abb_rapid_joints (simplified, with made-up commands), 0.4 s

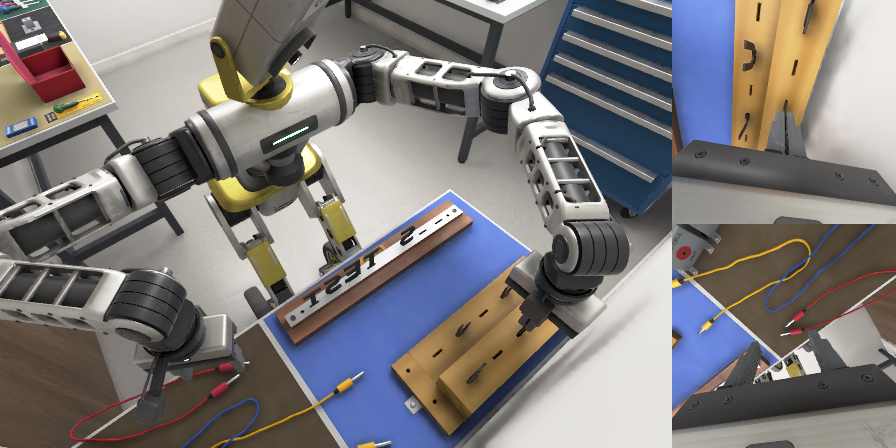R joints 130 69 -117 118 -73 93 72, 364 -300 878, 0 0 -100, -44 -90 0, 66. L joints 102 18 -102 55 104 -90 -52, 578 143 843, 0 0 -100, 100 4 0, 2. Torso joints 238. Base. Camera 631 -213 1439, -53 29 -79, 56 82 -7
T_ROB_R: MoveAbsJ [130.0,68.8,-117.0,117.8,-73.1,93.4,72.2], v10, fine, tool0;
T_ROB_R: g_MoveTo 66.5;
T_ROB_L: MoveAbsJ [102.2,18.0,-102.4,55.1,104.3,-89.7,-52.0], v10, fine, tool0;
T_ROB_L: g_MoveTo 1.7;
Set_torso [238.2];
Set_base [0.0,0.0,0.0];

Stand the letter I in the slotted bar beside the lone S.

T_ROB_R: MoveAbsJ [129.9,68.9,-117.1,117.9,-73.2,93.3,72.2], v10, fine, tool0;
T_ROB_L: MoveAbsJ [107.8,29.2,-102.9,81.4,105.9,-88.7,-37.6], v300, fine, tool0;
T_ROB_L: g_MoveTo 0.0;
Set_base [-0.1,0.0,0.0];
